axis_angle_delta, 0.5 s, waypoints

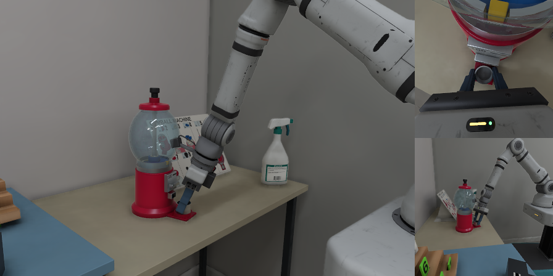R 617 84 32, 29 25 -92, 64 -77 0, 38. Camera -30 579 372, 73 -65 -19, -66 -75 3

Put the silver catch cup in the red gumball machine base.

position: -0.1 0.0 0.0; rotation: -0.84 0.54 -0.01 0.5; gripper: 5.3
